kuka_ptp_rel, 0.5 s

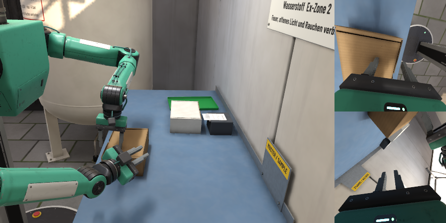R joints 61 67 -99 111 -115 -26 31, 565 -210 163, 63 78 -4, -65 54 54, 22. L joints 77 13 -98 106 81 -82 2, 428 -48 97, -10 -1 -99, -99 2 10, 66. Torso joints 683. Base. Camera 639 -973 647, 1 92 -40, 100 0 2

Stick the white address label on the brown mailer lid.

R: PTP_REL {A1 18.33, A2 -18.90, A3 -18.14, A4 -17.73, A5 -23.22, A6 -14.19, A7 43.87}
R: GRIP(25.1)
L: PTP_REL {A1 3.77, A2 1.37, A3 3.20, A4 5.90, A5 2.81, A6 -3.59, A7 3.84}
L: GRIP(22.3)
